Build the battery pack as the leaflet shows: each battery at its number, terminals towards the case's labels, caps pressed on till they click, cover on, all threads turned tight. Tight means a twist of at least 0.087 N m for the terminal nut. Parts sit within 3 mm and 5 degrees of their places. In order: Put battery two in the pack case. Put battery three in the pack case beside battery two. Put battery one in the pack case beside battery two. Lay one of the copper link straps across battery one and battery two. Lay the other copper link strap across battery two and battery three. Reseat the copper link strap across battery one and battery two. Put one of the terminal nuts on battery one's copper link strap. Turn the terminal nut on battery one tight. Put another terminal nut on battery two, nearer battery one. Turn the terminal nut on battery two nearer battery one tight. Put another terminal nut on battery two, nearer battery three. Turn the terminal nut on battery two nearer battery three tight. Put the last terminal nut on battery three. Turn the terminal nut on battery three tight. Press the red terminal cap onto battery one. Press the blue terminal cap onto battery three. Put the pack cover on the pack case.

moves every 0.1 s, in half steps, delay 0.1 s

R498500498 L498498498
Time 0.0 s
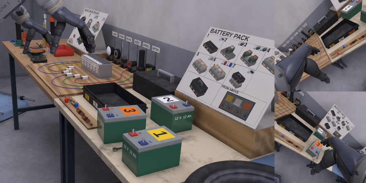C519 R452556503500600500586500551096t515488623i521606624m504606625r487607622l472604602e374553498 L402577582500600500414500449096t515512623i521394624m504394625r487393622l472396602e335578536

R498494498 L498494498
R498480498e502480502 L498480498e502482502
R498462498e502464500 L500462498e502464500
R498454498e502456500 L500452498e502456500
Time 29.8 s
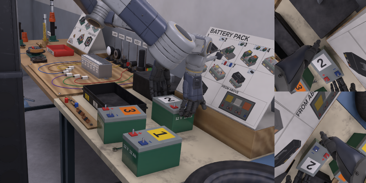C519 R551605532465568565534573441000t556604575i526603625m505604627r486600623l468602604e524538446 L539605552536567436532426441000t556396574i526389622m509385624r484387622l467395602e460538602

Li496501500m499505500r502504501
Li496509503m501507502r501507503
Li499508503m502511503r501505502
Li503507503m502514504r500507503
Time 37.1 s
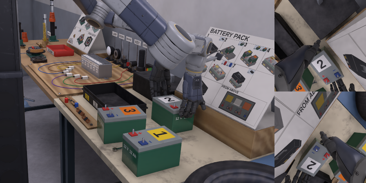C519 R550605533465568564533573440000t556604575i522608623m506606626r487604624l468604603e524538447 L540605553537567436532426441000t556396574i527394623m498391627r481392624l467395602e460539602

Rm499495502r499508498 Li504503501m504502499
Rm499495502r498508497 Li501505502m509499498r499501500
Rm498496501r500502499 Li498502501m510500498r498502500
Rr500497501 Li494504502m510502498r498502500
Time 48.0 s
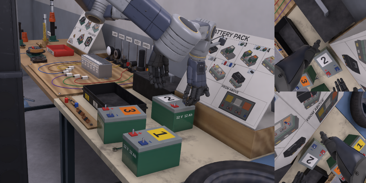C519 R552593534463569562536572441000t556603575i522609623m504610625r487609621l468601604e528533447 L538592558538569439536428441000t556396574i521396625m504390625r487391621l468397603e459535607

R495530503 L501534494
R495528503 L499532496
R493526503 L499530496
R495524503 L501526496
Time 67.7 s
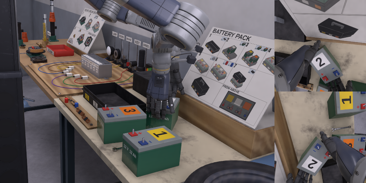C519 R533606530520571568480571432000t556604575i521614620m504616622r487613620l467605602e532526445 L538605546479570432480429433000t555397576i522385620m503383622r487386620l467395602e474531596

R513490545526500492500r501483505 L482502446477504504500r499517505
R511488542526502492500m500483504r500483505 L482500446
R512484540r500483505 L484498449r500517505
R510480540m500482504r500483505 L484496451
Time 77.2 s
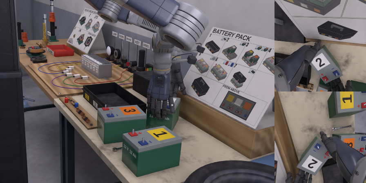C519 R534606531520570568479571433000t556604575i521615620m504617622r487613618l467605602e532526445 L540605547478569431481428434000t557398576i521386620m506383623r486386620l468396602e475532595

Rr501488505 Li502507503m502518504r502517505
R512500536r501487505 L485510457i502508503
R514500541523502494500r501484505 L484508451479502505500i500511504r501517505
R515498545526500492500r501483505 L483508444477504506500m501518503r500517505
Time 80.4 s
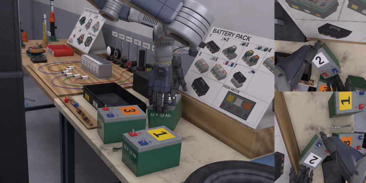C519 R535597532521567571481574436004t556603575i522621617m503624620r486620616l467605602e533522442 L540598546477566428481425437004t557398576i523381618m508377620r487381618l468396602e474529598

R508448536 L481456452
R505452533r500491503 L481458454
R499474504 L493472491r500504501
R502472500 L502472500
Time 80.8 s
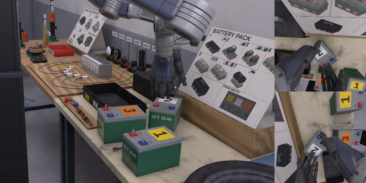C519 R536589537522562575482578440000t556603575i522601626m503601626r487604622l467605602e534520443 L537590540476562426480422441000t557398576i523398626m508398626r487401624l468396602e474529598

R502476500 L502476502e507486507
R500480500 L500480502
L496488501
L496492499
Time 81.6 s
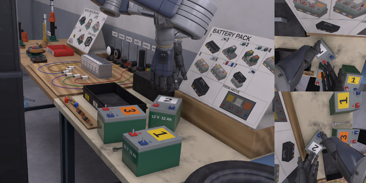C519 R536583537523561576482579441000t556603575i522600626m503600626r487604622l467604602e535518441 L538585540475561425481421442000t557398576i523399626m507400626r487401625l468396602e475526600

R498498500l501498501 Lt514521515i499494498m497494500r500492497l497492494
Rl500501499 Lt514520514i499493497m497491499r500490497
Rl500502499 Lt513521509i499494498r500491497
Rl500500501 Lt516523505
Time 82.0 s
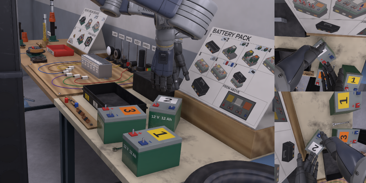C519 R536583537523561576482579441000t556603575i522600626m503600626r487604622l468602603e535518441 L538585540475561425481421442005t570415589i522395625m505395626r487395622l465389598e475526600

Rl500499501 Lt516523503m500498499r500498499
Rl500501499 Lt515525501i500498499
Lt512524499
Lt510522498
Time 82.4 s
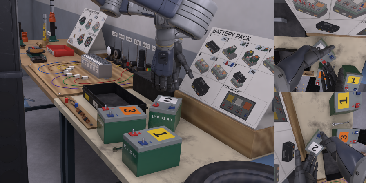C519 R536583537523561576482579441000t556603575i522600626m503600626r487604622l468602604e535518441 L538585540475561425481421442039t590445595i521393624m504390625r487391621l465388596e475526600

Lt509523497
Rl499503498 Lt508525495
Lt507525494
Lt505523493
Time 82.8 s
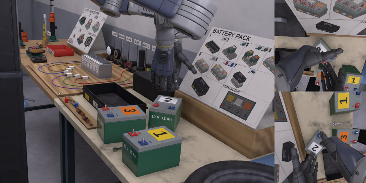C519 R536583537523561576482579441000t556603575i522600626m503600626r487604622l468602604e535518441 L538585540475561425481421442063t600470592i521394624m504390625r487391621l465388596e475526600

Ri499500500m500501500r501497501l498505497 Lt503519494
Ri499506498m501507499r501503499
Ri499508497m501509499r500506498l498505497
Rl498505496
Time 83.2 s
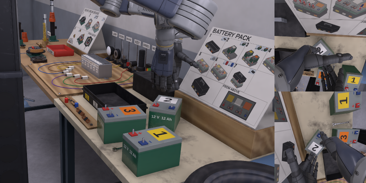C519 R536583537523561576482579441000t556603575i521601626m503601626r488602623l467605602e535518441 L538585540475561425481421442088t605495584i521394624m504390625r487391621l465388596e475526600

Ri500505498m500504499r500504499l498505496
Rl499505496
Rr500501500
Rl499505496
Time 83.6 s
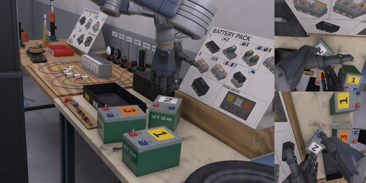C519 R536583537523561576482579441000t556603575i521606624m504609625r487609621l466609599e535518441 L538585540475561425481421442090t605497584i521394624m504390625r487391621l465388596e475526600

hold
hold
R495496483496500501500 L504498513502498498500
R493494466491500503500 L510496526507496497500
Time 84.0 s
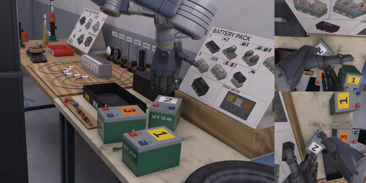C519 R536583536523562576482579441000t556603575i521607624m504609625r487610621l465612597e535518441 L538585541475561425481421442090t605497584i521394624m504390625r487391621l465388596e475526600

R491494458489498502500 L512494536511496496500
R489496454489498502500 L512494540513496496500
R492502462491500503500 L510500536511496496500
R494512473494500501500 L508510526507498497500
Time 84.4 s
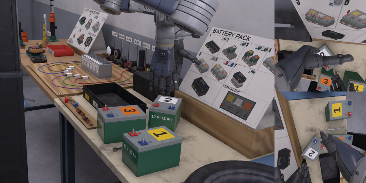C519 R535583527521568571481574435000t556603575i521607624m504609625r487610621l465612597e534516436 L541584549479567429481426435090t605497584i521394624m504390625r487390621l465388596e475524602

R496524487496500501500 L504522513
R498530500 L500528502
R499534504 L496530497
R498534502 L497532495502500498500
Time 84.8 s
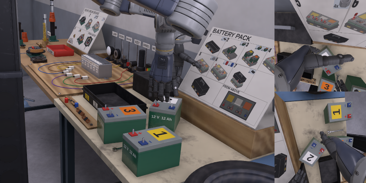C519 R534588525520569569480572433000t556603575i521607624m504609625r487610621l465612597e534517435 L542589551480569430481427434090t605497584i521394624m504390625r487390621l465388596e475525601

R498532502 L497532495e504506490
R498532502 L497530495
R499534504 L497530495
R500532502 L494530497
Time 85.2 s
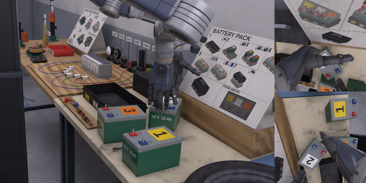C519 R535596525520569569480572433000t556603575i521607624m504609625r487610621l465612597e532520436 L542597550480569431480428433090t605497584i521394624m504390625r487390621l465388596e475527599

R497530504 L496528497
R499528504 L497526495
R499524504 L495522493
R499520504 L497518495
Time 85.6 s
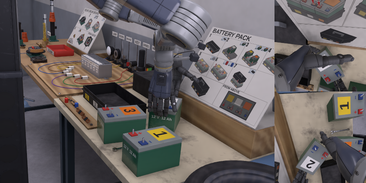C519 R535603526520569569480572433000t556603575i521607624m504609625r487610621l465612597e531524438 L542603549480569431480428433090t605497584i521394624m504390625r487390621l465388596e475530597

hold
hold
L496498499
hold
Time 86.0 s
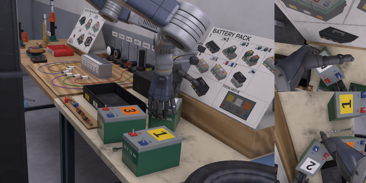C519 R535605527520569569480572433000t556603575i521607624m504609625r487610621l465612597e531525439 L542605549480570431480428433090t605497584i521393624m504390625r487390621l465388596e475531596

R498500500
hold
R499500504 L497500495
R502502512502498498500 L496502487498500502500
R503504519504498499500 L493502479495500503500
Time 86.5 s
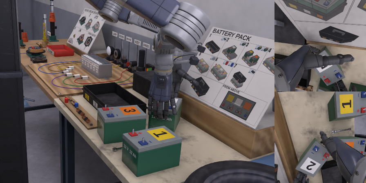C519 R535605527520569569480572433000t556603575i521607624m504609625r487610621l465612597e531525440 L541605549480570431481428433090t605497584i521393624m504390625r487390621l465388596e475531596

R503502521507498497500 L492500476493500503500i500498499
R504500525509500497500i501499501m500497502 L490502472492502501500m500503502
R507500530i501496502m500493504r500498500 L487504466m500507503
R507502534511500498500i501492503m500490505r500495501 L486504459491502503500i501503502m500511504r500504502
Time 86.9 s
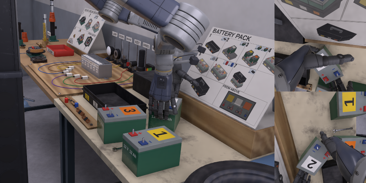C519 R536605529520569570481573434000t556603575i521613621m504615623r487612620l465612597e531526441 L541605547480569430481427434096t605497584i521387621m504385623r487388620l465388596e475532595

R508504536515500496500i501485506m500487505r500491503 L485506455487502504500i502506503m501514504r500508503
R509502534517500495500i500483506m500483504r500486505 L485506455483502505500i502508504m501516504r501513505e502508490
R509502534519500495500r499486505 Lm501518504r501516505
Rr499485505 Lr501517505
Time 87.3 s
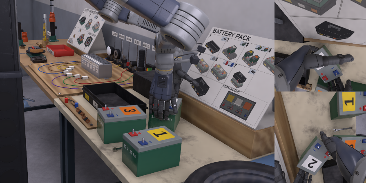C519 R536605530519570569481571432000t556603575i522616620m504619623r487614619l465612597e532526444 L541605545480570431481428433096t605497584i521383619m504381622r487384619l465388596e476531595

Rr499485505
Rr499484505
R510500538i501484506 L485506455i502508504
R511498544523500494500r500483505 L484504449479502505500
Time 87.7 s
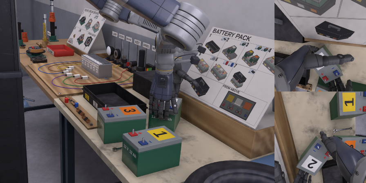C519 R536606530519571568481571432000t556603575i521615620m504617623r487613619l465612597e532526444 L541605546480570432481429433096t605497584i521384620m504382622r487385619l465388596e476531595

R511496546526500492500 L483502444477502504500
R511492546528502492500r500483505 L483502442
R511490544m500483505r500483505 L483500444477502504500
R511486544r500483505 L482496446
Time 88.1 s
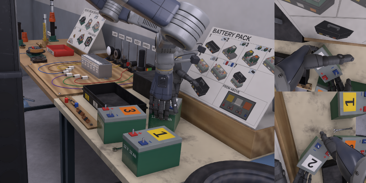C519 R536605531518570569482571432000t556603575i522617619m504620622r487615618l465612597e532525444 L541604545480570431481428433096t605497584i521382618m504380621r487383618l465388596e476531595

R511482544r500483505 L482494446
R509478542 L484492447477502504500
R510476540 L484490449
R510474540 L482488448
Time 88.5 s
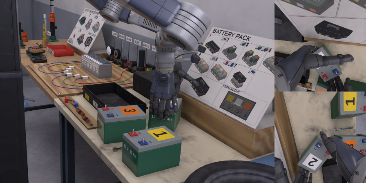C519 R536604531518569570482572433004t556603575i522621617m504624621r487619617l465612597e532525443 L541604545479569430481427434096t605497584i521380617m504377620r487381617l465388596e476531595

R508474538r500481507
L482490448
hold
Rr500481507
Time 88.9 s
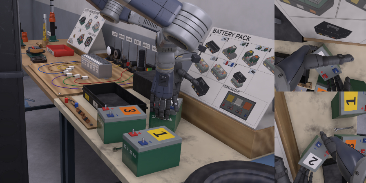C519 R537604531519568571482574435006t556603575i522622616m504626620r487621616l465612597e532525442 L541603545479568429481426435096t605497584i522379617m504376620r488380616l465388596e475531596

hold
R506478539r500482507
L480492446
R506478539r500482507 L480490446
R506476539r500482507 L480488446
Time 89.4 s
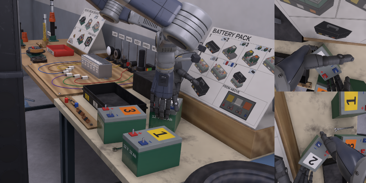C519 R537603532519567571483574435006t556604575i522623616m504626620r487622616l465612597e532525442 L541603544479568429481426435096t605497584i522378616m504375619r488379616l465388596e475531596

R506474539r500483507 L482486446
R506470539 L482484446
R506470539
L480484448
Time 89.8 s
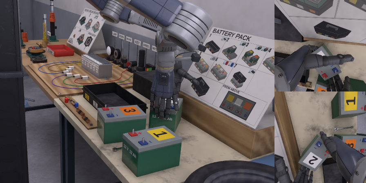C519 R537603532519567571482574435007t556604575i522624615m504628619r487623615l465612597e532525442 L541603544479567429481426435096t605497584i522377616m505374619r488378615l465388596e475531596

Rr500483507
hold
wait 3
R505474541r500483507 L482484448
R505472541 L482482448
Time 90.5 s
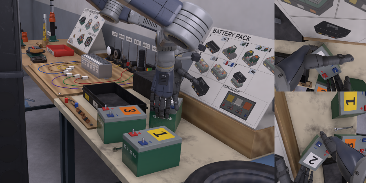C519 R537602532519567571482574435008t556603575i522624615m504628619r487623615l465612597e532525442 L541603544479567429481426436096t605497584i522377616m505374619r488378615l465388596e475531596

R506468539 L482480446
R506468539r500483507 L482478446
hold
Rr500483507
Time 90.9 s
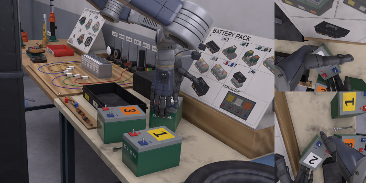C519 R537601532519568571482574435008t556603575i522624615m504628619r487624615l465612597e532524442 L541601544479567429481426436096t605497584i522377615m505373619r488378615l465388596e475531596

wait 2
R508472540 L482482448
R508468540r500483507 L482478448
R506464539 L482474448
R505464541r500483507 L482474448
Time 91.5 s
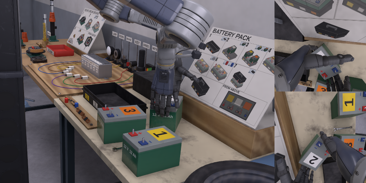C519 R537600532519568571482574435008t556603575i522625615m504629619r487624615l465612597e532524442 L541600544479567429481426436096t605497584i522377615m505373619r488378615l465388596e475531596

R505468541 L482478448
hold
L482484448
hold
R506474539r500483507 L482482448
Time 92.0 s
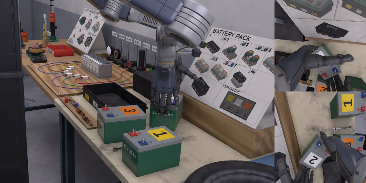C519 R537599532519568571482574435008t556603575i522625615m504629618r487624614l465612597e533523442 L540599544479567429481426436096t605497584i522377615m505373619r488377615l465388596e475530597

R506464539 L482472448
R506454539 L482462448
R506446539r500483507 L484454449
R506444539 L482452448e511490496
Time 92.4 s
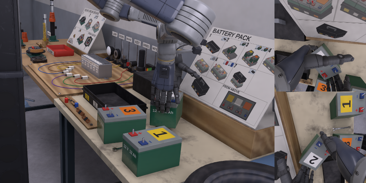C519 R537596532519568571482574435009t556603575i522625614m504629618r487624614l465612597e533522441 L541596544479567429481426436096t605497584i522376615m505373619r488377615l465388596e475530597

R506444539 L482452448
R506446539 L482454450
R506450537r500484507 L482458450
R506456537 L482464450
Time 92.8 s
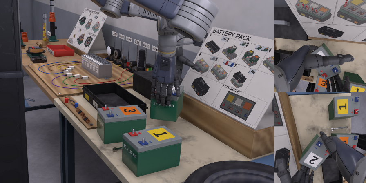C519 R537589532519568571482574435009t556603575i522625614m504629618r487624614l465612597e534519441 L540589544479567429481426436096t605497584i522376615m505373619r488377615l465388596e475527599

R494504499500500500500 L494504499500500500500
R494512499 L494512499
Rm500480506r500489504 Li500509504m500518505
Rr500496502 Li500502501m500506501
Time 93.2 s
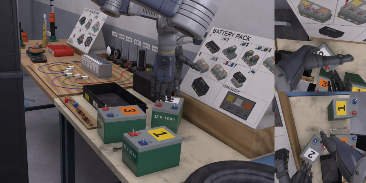C519 R536589532519568571483573434000t556603575i522600626m504604627r487609621l465612597e535518441 L540589543479568430480427435087t605497584i523392623m505398626r488400623l465388596e475526599

Rm500499500r500498501
hold
hold
hold
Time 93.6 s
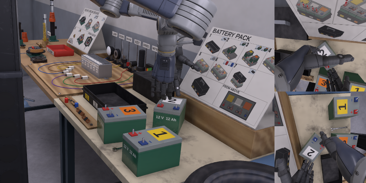C519 R537589532519568571482574435000t556603575i522599626m504602627r487607622l465611598e535519441 L540590544479567429481426436087t605497584i523391623m505398626r488401624l465388596e475527599

hold
hold
Li499502501m500499501r500496499
Li498501500m500494500r499492498
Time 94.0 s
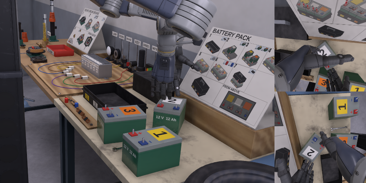C519 R536589532519568571482574435000t556603575i522599626m504602627r487607622l465611598e534519441 L540589544479567429481426436087t605497584i523391623m505398626r488401624l465388596e475527599

Li498500500m499493499r499491498
Lr499493498
Lm500497499
hold
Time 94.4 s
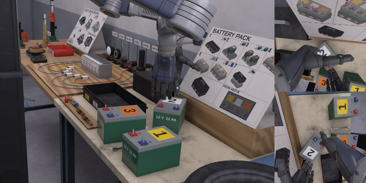C519 R537589532519568571482574435000t556603575i522599626m504602627r487607622l465611598e534519441 L540589544479567429481426436091t605497584i521391623m504391625r487391621l465388596e475527599

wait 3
Ri499506498m500503499r501498500
Ri499508498m500506499r501501499
Rm500506498r500503499
Ri500505499r500504499
Rm500502499
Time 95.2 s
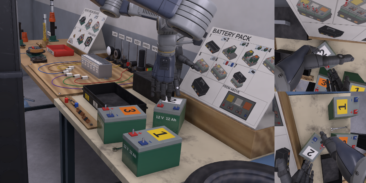C519 R536589532519568571482574435000t556603575i521606624m504607626r487607621l465611598e534519441 L540589544479567429481426436091t605497584i521391623m504391625r487391621l465388596e475527599

hold
hold
hold
hold
R498498486 L509498510502500498500
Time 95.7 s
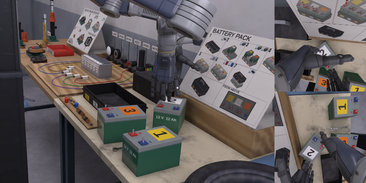C519 R536589532519568571482574435000t556603575i522607624m504609625r487609621l465613596e535519441 L540589544479567429481426436091t605497584i521391623m504391625r487391621l465388596e475527599

R501498472498502500500 L519498519504500499500
R502498464 L523500520504500499500
R502500462496502499500 L521506518
R499506467 L513516510502500498500
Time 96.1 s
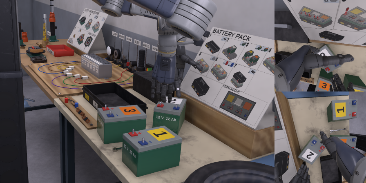C519 R537589526520568570482573434000t556603575i522607624m504609625r487609621l465613596e533518435 L544590548479569431481428434091t605497584i521391623m504391625r487391621l465388596e478525597

R500512478498502502500 L502524502
R500516490 L496528499
R499520496 L496528499
R498520500 L496528499
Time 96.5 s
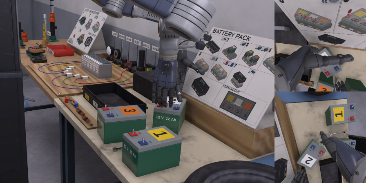C519 R538592522520570569480572433000t556603575i522607624m504609625r487609621l465613596e532518432 L546595548480569431480428433091t605497584i521391623m504391625r487391621l465388596e478527596

R498520502 L496526497
R498520502 L495518491
R500520502 L494510487e505498495
R500520502 L492506485
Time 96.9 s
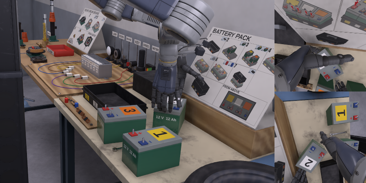C519 R538597522520570569480572433000t556603575i522607624m504609625r487609621l465613596e531520433 L545600547480570431480428433091t605497584i521391623m504391625r487391621l465388596e478529594

R498520502 L493506483m499501500
R498520502 L492510485i501502501m499503501
R498520502 L492514487i501504501m499506502
R498518500 L494516489i501505502m499508502r501500500
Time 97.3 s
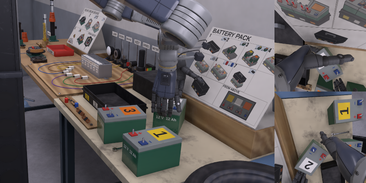C519 R538601523520570569480572433000t556603575i522607624m504609625r487609621l465613596e531523434 L545602546480571432480429432094t605497584i521389622m504388624r487390621l465388596e478529593

R498516500 L494516489i500507503m500510503r501501501
Li500507503m501511503
Li499508503m501511503
R498498498 Li499506502m502509503r499500500
